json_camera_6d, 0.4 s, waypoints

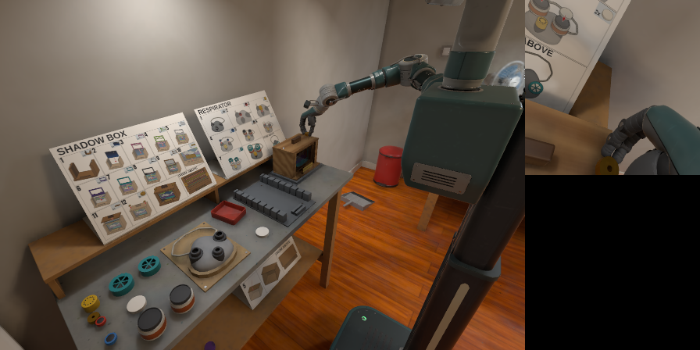R 220 -209 1230, 3 87 50, -52 -41 75, 23, tips 16 27 124, 23 65 125, 7 66 125, -10 41 56, -22 42 51. Base. Camera 1447, -4 -87 -50
{"arm": {"position": [0.220, -0.209, 1.230], "rotation": [-0.854, 0.285, -0.435, -0.519, -0.410, 0.750], "gripper": 0.023, "thumb": [0.016, 0.027, 0.124], "index": [0.023, 0.065, 0.125], "middle": [0.007, 0.066, 0.125], "ring": [-0.010, 0.041, 0.056], "little": [-0.022, 0.042, 0.051]}, "base": [0.000, 0.000, 0.000]}

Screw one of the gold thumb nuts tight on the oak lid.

{"arm": {"position": [0.221, -0.208, 1.230], "rotation": [-0.616, 0.406, -0.675, -0.787, -0.285, 0.547], "gripper": 0.006, "thumb": [0.016, 0.036, 0.123], "index": [0.023, 0.061, 0.124], "middle": [0.007, 0.061, 0.124], "ring": [-0.010, 0.041, 0.064], "little": [-0.021, 0.039, 0.057]}, "base": [0.000, 0.000, 0.000]}
